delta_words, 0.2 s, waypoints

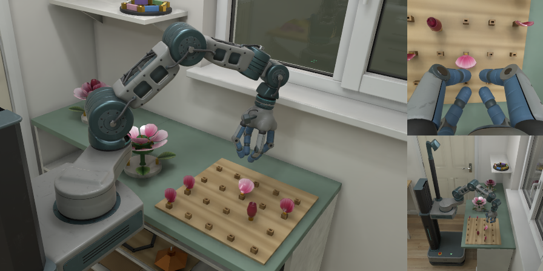R 170 624 1072, -19 98 -11, -19 7 98, 27, tips 0 -23 157, 23 0 157, 0 23 158, -23 0 157. Base. Camera 771, 2 47 88, 100 -4 0

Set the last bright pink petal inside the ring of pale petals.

R right 7 down 3 near 15 cw 3 close 1t500500500i500500500m500500500r500500500 B500500500
